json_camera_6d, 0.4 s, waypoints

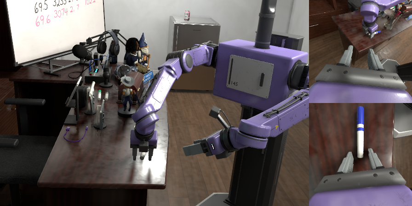R -46 200 1345, -7 72 69, 100 4 7, 47. L 117 135 1075, -68 26 69, 65 -24 72, 46. Camera 690, 5 -93 -36
{"right": {"position": [-0.046, 0.200, 1.345], "rotation": [-0.023, -0.690, 0.724, 0.997, 0.035, 0.065], "gripper": 0.047}, "left": {"position": [0.117, 0.135, 1.075], "rotation": [-0.355, -0.935, 0.006, 0.646, -0.240, 0.725], "gripper": 0.046}}

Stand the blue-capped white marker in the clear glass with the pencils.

{"right": {"position": [-0.046, 0.200, 1.345], "rotation": [-0.023, -0.685, 0.728, 0.997, 0.037, 0.066], "gripper": 0.011}, "left": {"position": [0.117, 0.135, 1.075], "rotation": [-0.355, -0.935, 0.006, 0.646, -0.240, 0.725], "gripper": 0.046}}
